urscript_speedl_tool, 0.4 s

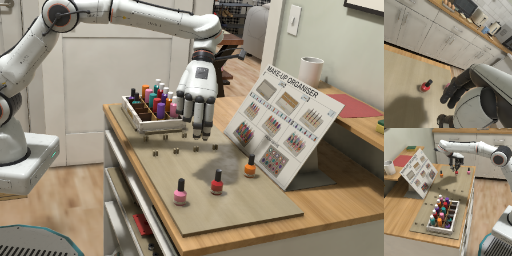R 71 512 1154, -1 100 1, -9 1 -100, 23, tips 21 44 177, 34 88 178, 9 89 178, -14 57 94, -30 55 85. Camera 668, 3 40 92, 100 -8 0

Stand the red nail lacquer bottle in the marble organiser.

speedl(in_tool([0.118, 0.181, 0.050, -0.01, 0.00, -0.02]), a=5)
rq_move(211)
set_thumb([0.000, 0.000, 0.000])
set_index([0.000, 0.000, 0.000])
set_middle([0.000, 0.000, 0.000])
set_ring([0.000, 0.000, 0.000])
set_little([0.000, 0.000, 0.000])
